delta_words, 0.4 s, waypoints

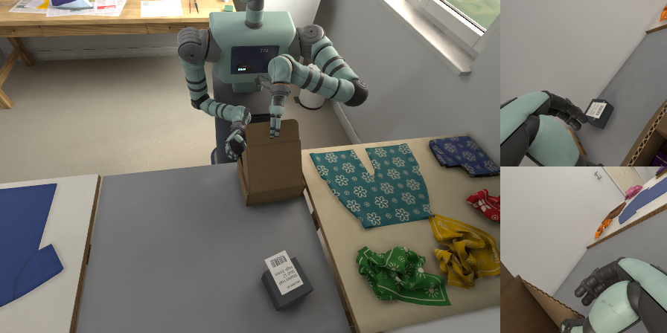R 15 772 629, 50 4 -86, -86 10 -50, 28, tips 13 19 104, 18 60 105, 4 59 105. L 118 634 625, -1 97 -26, 4 26 97, 58, tips 13 -4 104, 17 -74 105, 4 -74 105. Base. Camera 1704, 5 80 59, 100 -6 0

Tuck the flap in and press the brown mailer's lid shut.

R left 5 up 12 away 26 tipaway 0t500500500i500500500m500500500 L right 0 open 1t500501500i500501500m500501500 B500500500
